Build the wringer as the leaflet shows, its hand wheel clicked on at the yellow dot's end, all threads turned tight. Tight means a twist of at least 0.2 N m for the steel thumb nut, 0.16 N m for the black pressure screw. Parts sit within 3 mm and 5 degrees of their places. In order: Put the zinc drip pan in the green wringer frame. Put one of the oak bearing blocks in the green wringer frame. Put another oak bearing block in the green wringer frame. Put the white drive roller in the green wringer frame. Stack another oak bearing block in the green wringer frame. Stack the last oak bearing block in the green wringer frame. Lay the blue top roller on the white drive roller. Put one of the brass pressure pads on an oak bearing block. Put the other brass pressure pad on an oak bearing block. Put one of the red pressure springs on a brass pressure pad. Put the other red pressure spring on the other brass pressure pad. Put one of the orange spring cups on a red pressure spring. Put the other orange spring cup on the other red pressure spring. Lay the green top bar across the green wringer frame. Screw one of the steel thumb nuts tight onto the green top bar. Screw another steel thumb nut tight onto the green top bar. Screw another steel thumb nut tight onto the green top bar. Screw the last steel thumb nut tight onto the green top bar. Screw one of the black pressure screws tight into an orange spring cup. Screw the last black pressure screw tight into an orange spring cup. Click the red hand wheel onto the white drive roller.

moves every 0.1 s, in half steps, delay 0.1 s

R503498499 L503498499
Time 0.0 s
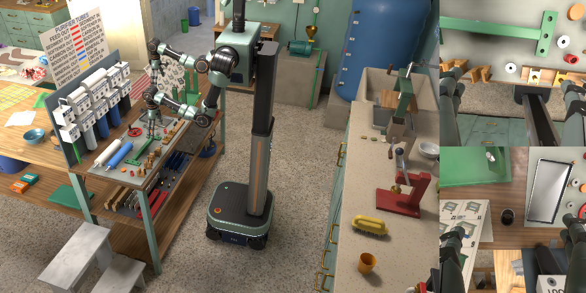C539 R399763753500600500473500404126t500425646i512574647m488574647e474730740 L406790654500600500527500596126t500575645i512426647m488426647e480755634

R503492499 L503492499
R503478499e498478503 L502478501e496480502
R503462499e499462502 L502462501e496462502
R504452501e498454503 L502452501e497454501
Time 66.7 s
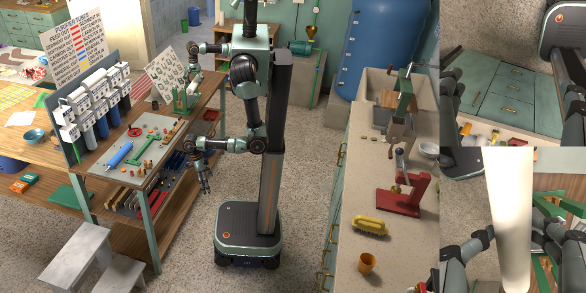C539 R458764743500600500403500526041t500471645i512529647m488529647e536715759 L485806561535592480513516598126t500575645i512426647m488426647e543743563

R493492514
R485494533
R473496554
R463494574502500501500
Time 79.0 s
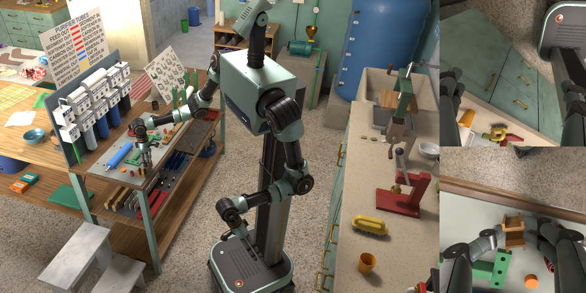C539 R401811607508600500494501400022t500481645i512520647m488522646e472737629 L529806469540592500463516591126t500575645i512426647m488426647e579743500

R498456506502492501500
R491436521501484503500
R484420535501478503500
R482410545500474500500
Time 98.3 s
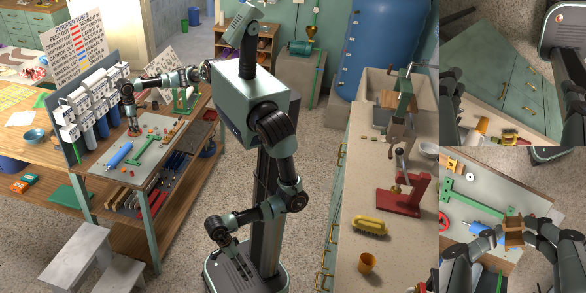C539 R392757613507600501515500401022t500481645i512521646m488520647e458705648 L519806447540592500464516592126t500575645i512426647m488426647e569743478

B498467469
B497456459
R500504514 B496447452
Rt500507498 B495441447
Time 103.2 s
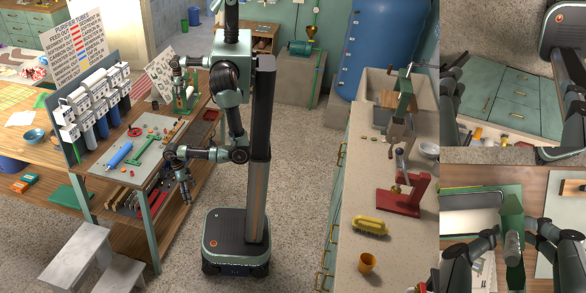C539 R433790751506600498474499403022t500480645i512520646m488520646e507723736 L464806544535592481512516598126t500575645i512426647m488426647e522743547

Rt500498500i500502500m500502500
Rt500497500i500503500m500503500
Rt500496500i500504500m500504500
Rt500492500i500508500m500507500
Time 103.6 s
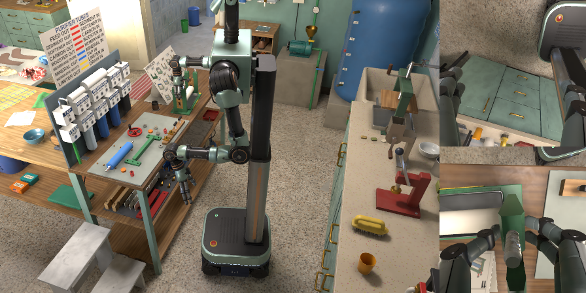C539 R433790751506600497474499403028t500478646i512523646m488522647e507723736 L464806544535592481512516598126t500575645i512426647m488426647e522743547

Ri500505501
R502498497
hold
R501496498
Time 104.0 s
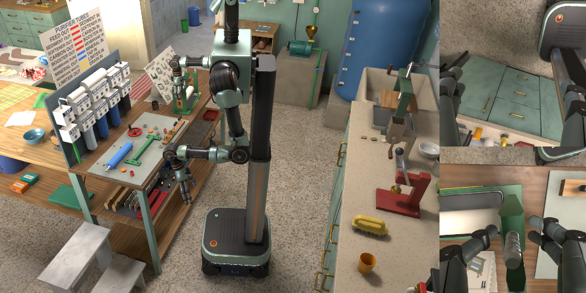C539 R433790751506600497474499403041t500471646i512529647m488529647e507723736 L464806544535592481512516598126t500575645i512426647m488426647e522743547

R501480498
R501460498
R503436499
R503416499500498500500t500496500i500504500m500503500
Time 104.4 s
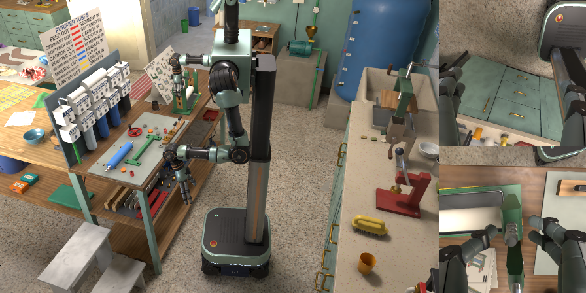C539 R433785751506600498474499403041t500470646i512528647m488529647e508721738 L464806544535592481512516598126t500575645i512426647m488426647e522743547

R502404497500496500500t500492500i500509500m500508500
R499404490499490502500t500492500
R491440460498468503500
R481486427497448505500
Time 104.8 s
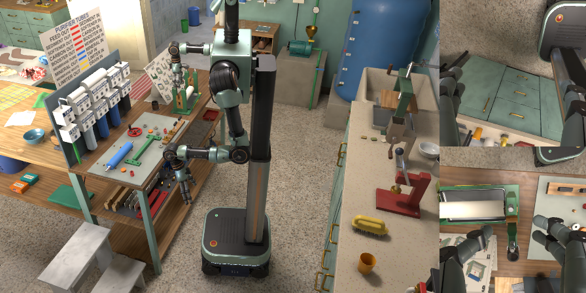C539 R432766749505600498481499402055t500463646i512536647m488535647e509710746 L464806544535592481512516598126t500575645i512426647m488426647e522743547

R477526415493442503500
R478552421492444497500
R481572435491446496500
R484584448488448497500
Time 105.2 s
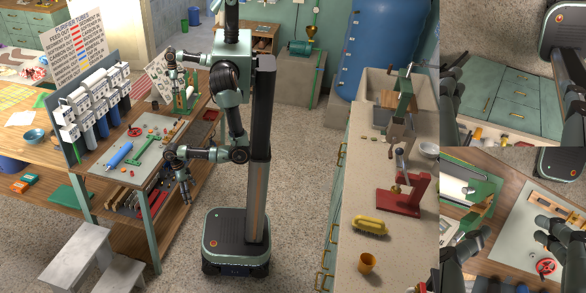C539 R427773733506600495523494403058t500462646i512537647m488537647e504723735 L464806544535592481512516598126t500575645i512426647m488426647e522744547

R484588463489452498500
R480588472488456499500
R480580479490464501500
R483566486494472501500
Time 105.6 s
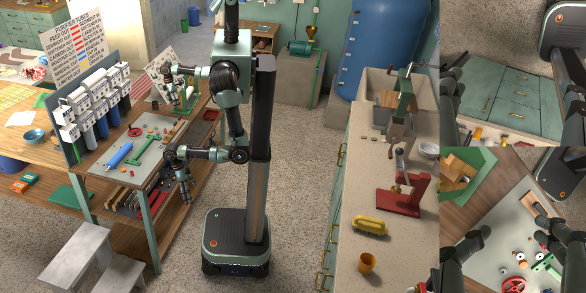C539 R423793725511599488554484417058t500462646i512537647m488537647e496734720 L464806544535592481512516598126t500575645i512426647m488426647e522743547

R488544492496480502500
R493522496499488502500
R498508499
hold
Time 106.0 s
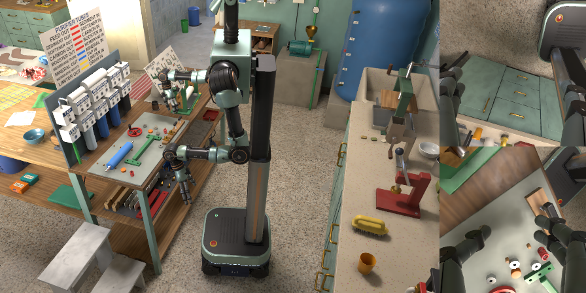C539 R420801724512598487564483426058t500462646i512537647m488537647e491735714 L464806544535592481512516598126t500575645i512426647m488426647e522743547

hold
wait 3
R500498500
hold
hold
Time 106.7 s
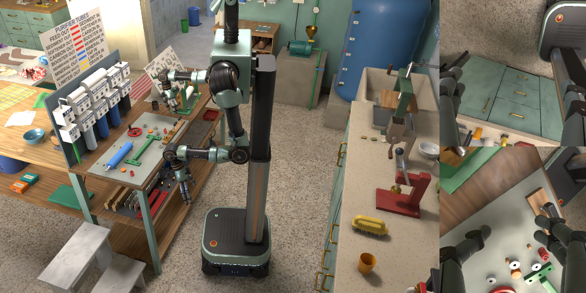C539 R420801724512599488564483425058t500462646i512537647m488537647e491736714 L464806544535592481512516598126t500575645i512426647m488426647e522743547

R503498499
hold
B501501503
B506505513
B512510528
R496498495500500500500 B518515542
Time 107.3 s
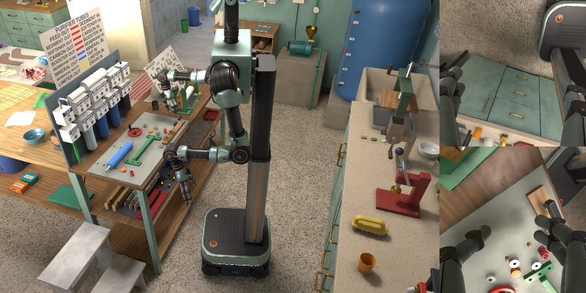C539 R418801722511599487565483426058t500462646i512537647m488537647e488736713 L465805543535592481511516598126t500575645i512426647m488426647e523743546

B523519554
B527523564
B529526571
B530527573
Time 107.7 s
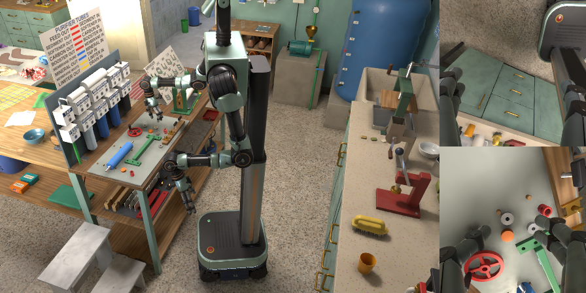C539 R393802697513599489576483437058t500462646i512537647m488537647e465735698 L467806526538592487496516599126t500575645i512426647m488426647e524743539

B529526571
B528525568
B524521560
B521518550
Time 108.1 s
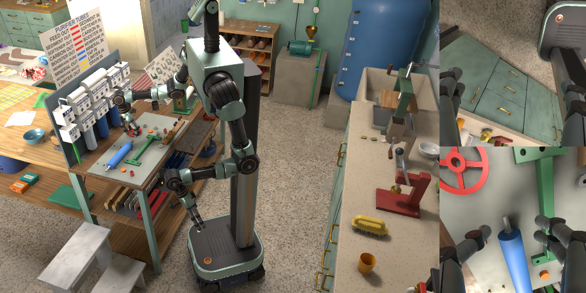C539 R366801655516599493588483455058t500462646i512537647m488537647e436735673 L475805505540592495474516595126t500575645i512426647m488426647e528743529

B517514540
B511509526
B504503510
hold
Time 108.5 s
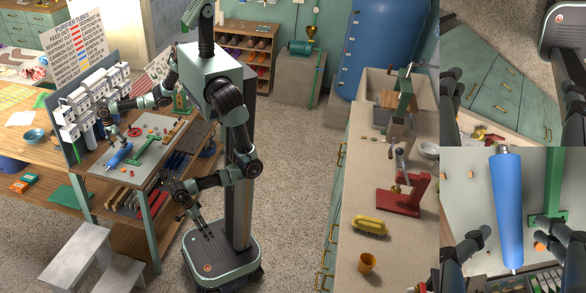C539 R355802628517598495592483466058t500462646i512537647m488537647e422735655 L481806492540592501463515592126t500575645i512426647m488426647e531743524

hold
hold
hold
hold
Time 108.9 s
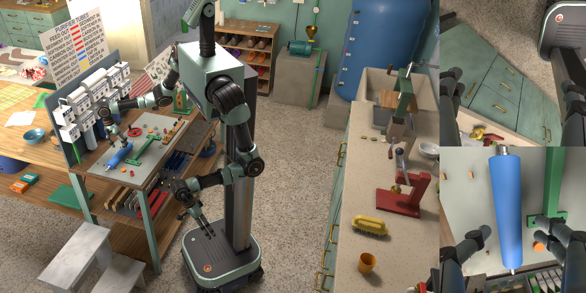C539 R356801630516599494593483466058t500462646i512537647m488537647e422735656 L483805495540592500463516591126t500575645i512426647m488426647e532743525

hold
hold
hold
hold
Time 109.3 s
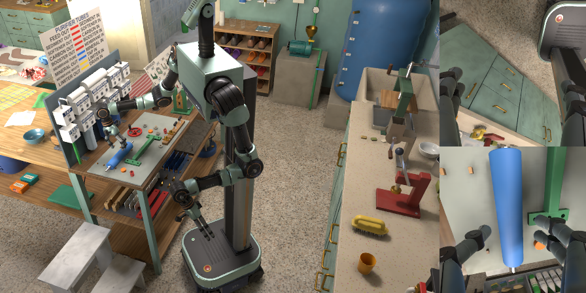C539 R355802629516599495593483466058t500462646i512537647m488537647e422735655 L481806493540592500463516592126t500575645i512426647m488426647e531743525

R502498501
hold
hold
hold
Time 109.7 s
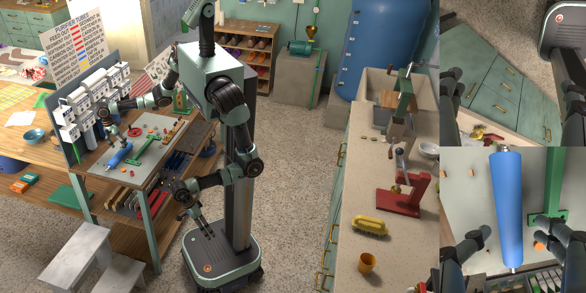C539 R355801629516599494593483466058t500462646i512537647m488537647e422735655 L482806494540592500463516591126t500575645i512426647m488426647e531743525

hold
hold
R505512496
R505526489
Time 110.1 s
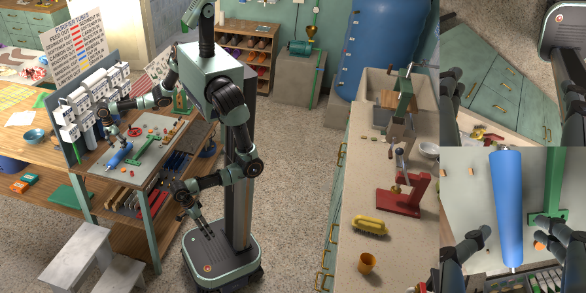C539 R355801629516599494593483466058t500462646i512537647m488537647e422735655 L482806494540592500463516592126t500575645i512426647m488426647e531743525

R503534488
R502536494499498502500
R502540497
R503538499
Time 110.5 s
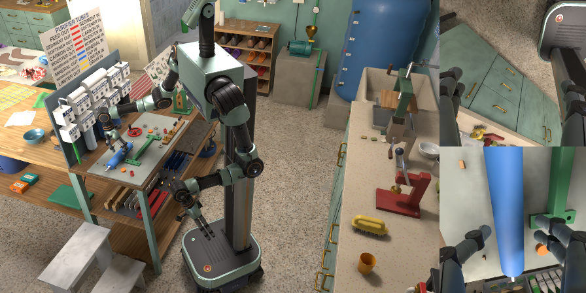C539 R356809627516598494593483467058t500462646i512537647m488537647e422736651 L482806493540592500463516592126t500575645i512426647m488426647e531743525

R503528499500500500500
R502518501
R502508501
hold
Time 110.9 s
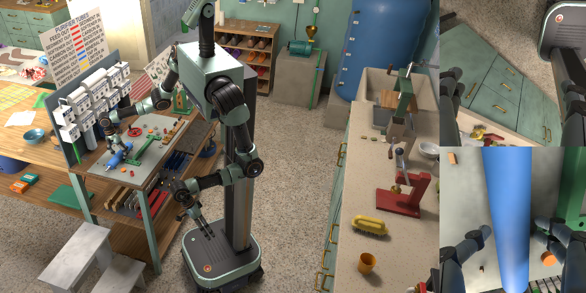C539 R356815627516598494593483467058t500462646i512537647m488537647e421736649 L482806494540592500463516591126t500575645i512426647m488426647e531743525

hold
Rt500504500i500496500m500496500
Rt500512500i500488500m500488500
Rt500512500i500488500m500488500
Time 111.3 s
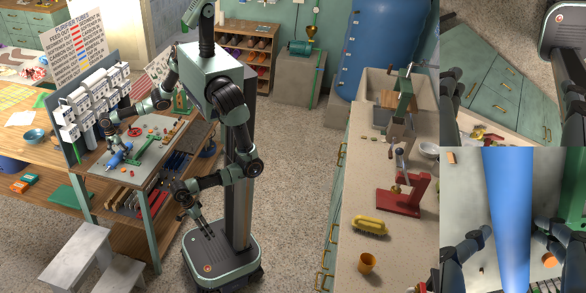C539 R356816627516599494593483467055t500464646i512536647m488535647e421737649 L482806494540592500463516592126t500575645i512426647m488426647e531743525

Rt500505500i500496500m500496500
Rt500507498i500496499m500496499
Rt500517494i500489496m500488496
Rt500527489i500480493m500480493
Rt500526490i500481494
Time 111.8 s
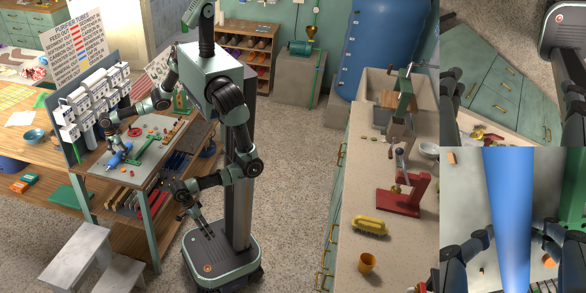C539 R356816627516598494593483467041t500470645i512529647m488529647e421737649 L482806494540592500463516591126t500575645i512426647m488426647e531743525

Rt500527490i500479494m500478494
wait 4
R503494499
R503492499
hold
hold
R501476498
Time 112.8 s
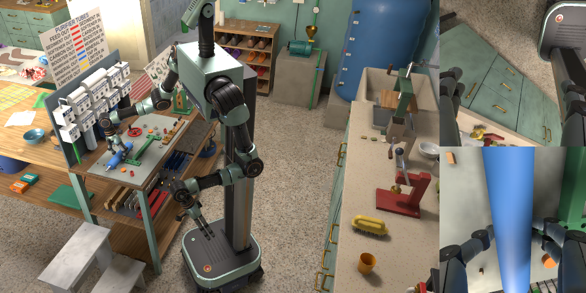C539 R356816627516598494593483467040t500471645i512529646m488528647e421737649 L482806494540592500463516591126t500575645i512426647m488426647e531743525

R497454501500506500500
R481436507506530502500
R462426513511556502500
R447426515512570503500
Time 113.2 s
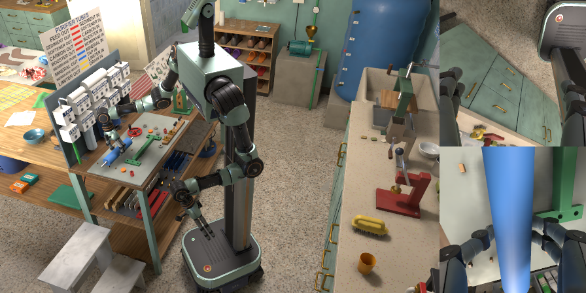C539 R353807628515599495587484453040t500471645i512529646m488529647e421736651 L482806494540592500463516591126t500575645i512426647m488426647e531743525

R444438516512568501500
R462458513510548499500
R480470508506530502500
R495482504502514501500
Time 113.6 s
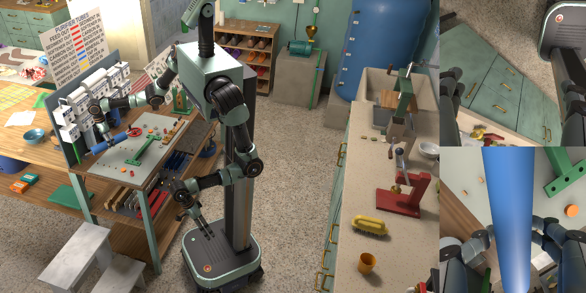C539 R343797631512599497560490420040t500471645i512529646m488528647e413731652 L481806494540592500463516591126t500575645i512426647m488426647e531743525

R502488501
hold
hold
hold
hold
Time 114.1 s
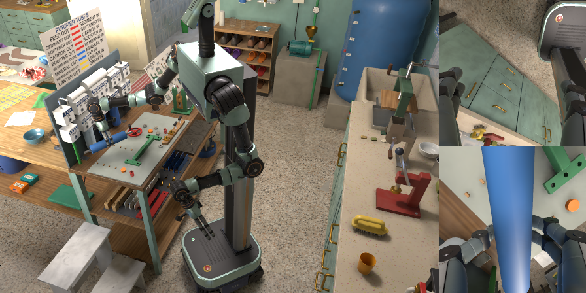C539 R342795632512599496557490418040t500471645i512529646m488528647e413731652 L482806494540592500463516591126t500575645i512426647m488426647e531743525

hold
R504494498
hold
hold
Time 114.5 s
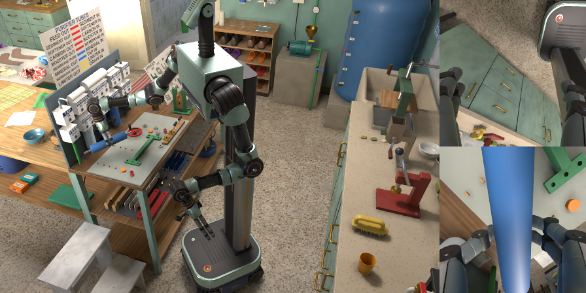C539 R342796631512599496557490418040t500471645i512529646m488529647e413731652 L482806494540592500463516591126t500575645i512426647m488426647e531743525

R503494499
hold
B498499497
B492497486
B483494472
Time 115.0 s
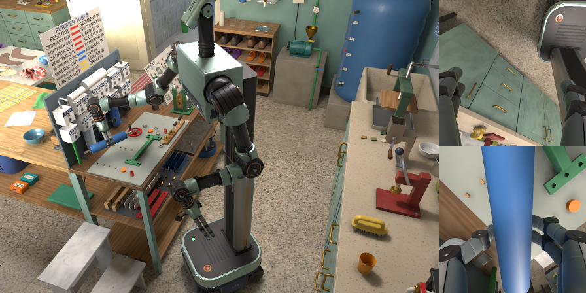C539 R342796633512599496556490418040t500471645i512529646m488529647e413731652 L481806494540592500464516592126t500575645i512426647m488426647e531743525

B473491458
B465488446
B459485436
B455484429
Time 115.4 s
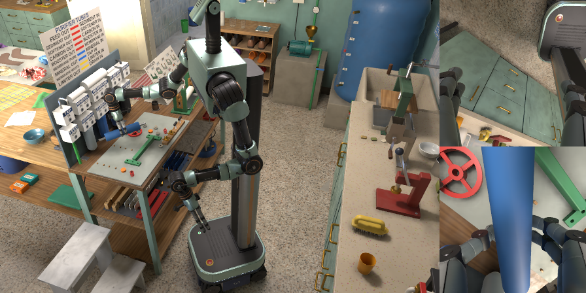C539 R360796664511599495544490411040t500471645i512529646m488529647e429731669 L478805507540592494477516596126t500575645i512426647m488426647e532743529

B456486429
B456487428
B458487432
B462488439
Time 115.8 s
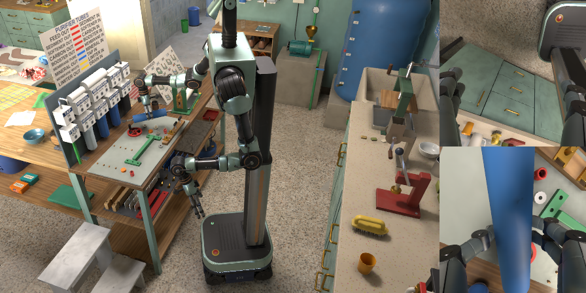C539 R394796704510599492524490404040t500471645i512529646m488528647e463731695 L476806526538592486498516599126t500575645i512426647m488426647e533743536

B468489450
B476492462
B486495477
B495498491
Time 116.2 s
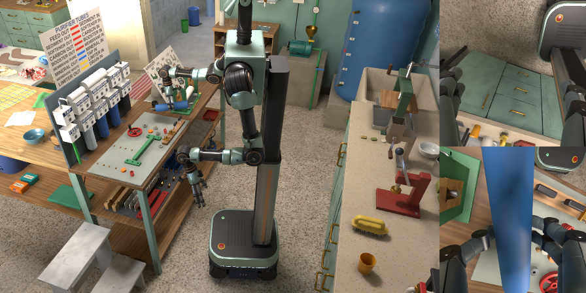C539 R422796727508599491511490401040t500471645i512529646m488528647e491731710 L479805539535592481511516598126t500575645i512426647m488426647e536743542

hold
hold
Rm500477493
hold
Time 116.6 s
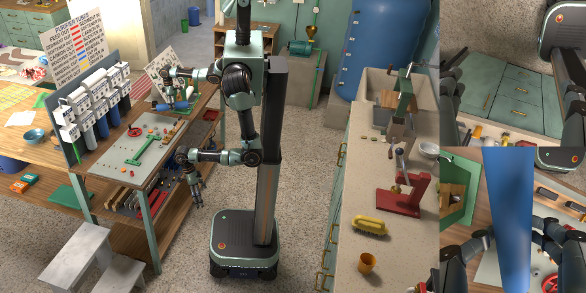C539 R422796727509599491510490401040t500471645i512529646m488528647e494731711 L477806539535592481512516598126t500575645i512426647m488426647e536743542

hold
hold
hold
hold
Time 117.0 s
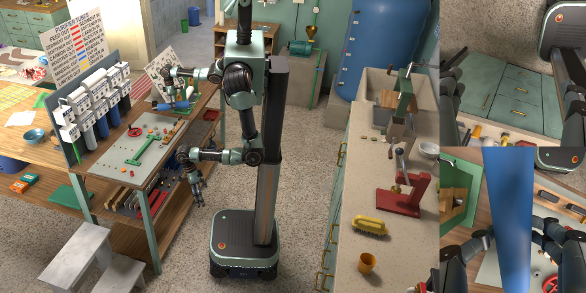C539 R423796728508599491510490401040t500471645i512529646m488528647e494731711 L478805539535592481512516598126t500575645i512426647m488426647e537743542

hold
R492482502503518499500
R482468505504538501500
R469456511507560500500
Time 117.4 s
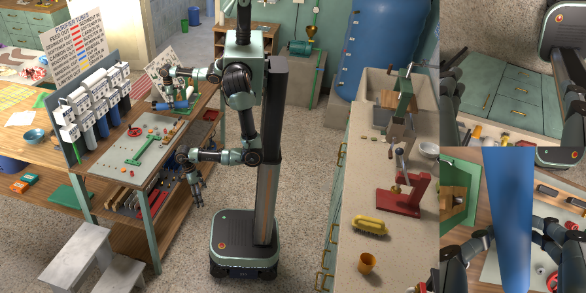C539 R421794728508599491501491400040t500471645i512529646m488528647e493731711 L478806539535592481512516598126t500575645i512426647m488426647e536743542

R456446516510580499500
R450440524508590498500
R452436533508594498500
R460436545509596497500
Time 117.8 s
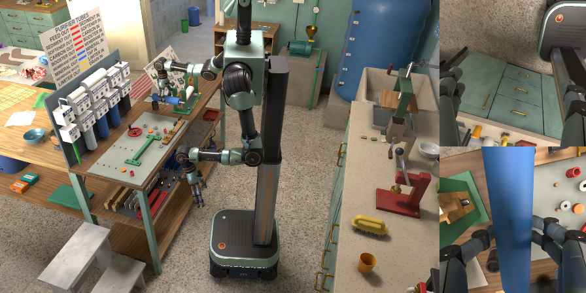C539 R411784733505600494445497417040t500471645i512529646m488528647e486726712 L478806539535592481512516598126t500575645i512426647m488426647e536743542

R470436552508596498500
R479438560507594500500
R487440566507594500500
R497448563506584502500
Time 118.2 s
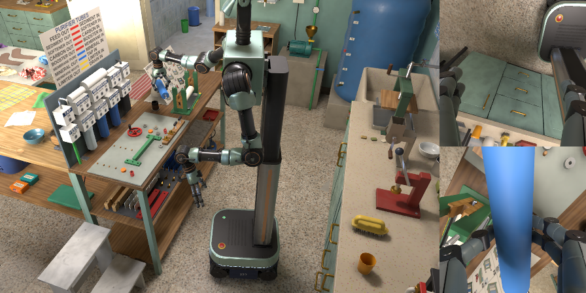C539 R404772745503600497404502473040t500471645i512529646m488528647e477716715 L478806539535592481512516598126t500575645i512426647m488426647e537743542

R501456556507574504500
R502468540505554503500
R504478522503532502500
R503484507502514501500
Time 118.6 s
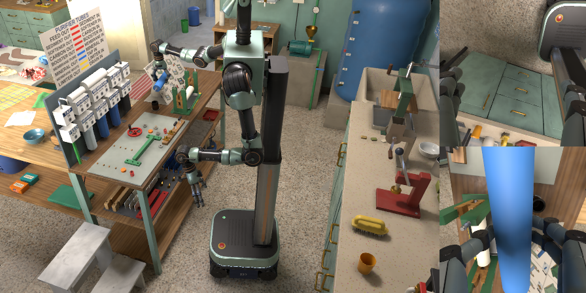C539 R404765756500600499402501521040t500471645i512529646m488528647e475709720 L478806539535592481512516598126t500575645i512426647m488426647e537743542

hold
hold
hold
hold
hold
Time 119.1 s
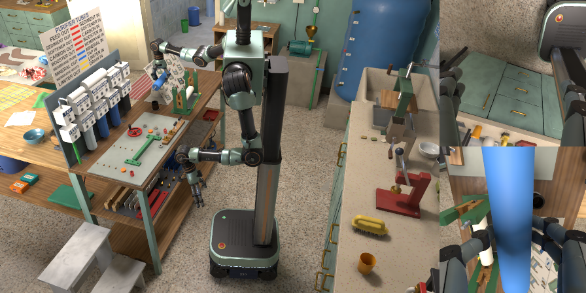C539 R404765757500600500403500524040t500471645i512529646m488528647e475709721 L478806539535592481512516598126t500575645i512426647m488426647e537743542

R507492497
hold
hold
hold
R517490507
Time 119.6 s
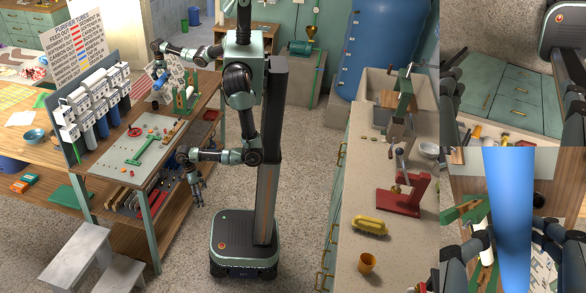C539 R404765757500600500403500524040t500471645i512529646m488528647e476709721 L478806539535592481512516598126t500575645i512426647m488426647e537743542

R535492519
R559494537
R576494548
R584494554
